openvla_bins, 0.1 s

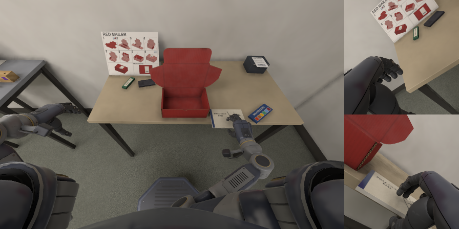R 297 56 626, 2 -5 100, 2 -100 -5, 44, tips 15 19 124, 24 75 125, 7 79 125, -10 40 66, -21 39 59. L -397 31 485, 0 42 91, 0 91 -42, 80, tips 15 1 125, 21 -94 125, 4 -95 125, -13 -94 122, -27 -95 107. Base. Head 0 55. Camera 1318, 0 -57 -82

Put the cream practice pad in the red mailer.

128 129 130 134 128 128 108 128 128 128 128 128 128 128 129 128 128 128 128 128 128 128 128 128 128 128 128 128 214 128 128 128 128 128 128 128 128 128 128 128 128 128 128 128 128 128 128 128 128
